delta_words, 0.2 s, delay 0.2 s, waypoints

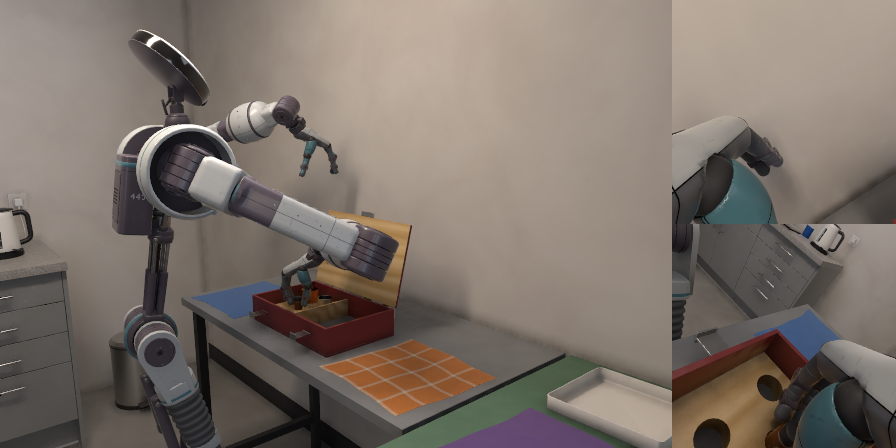R -142 585 1803, 0 100 2, -84 -1 54, 30, tips 22 32 153, 31 81 154, 6 83 155. L -69 186 2107, 0 100 0, -81 0 -58, 119, tips 22 14 152, 30 -130 154, 6 -130 154. Base. Camera 1493, 0 18 98, 100 3 0

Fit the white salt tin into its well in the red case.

R right 10 up 20 near 10 open 2i500503500m500502499 L left 1 up 1 B500499500
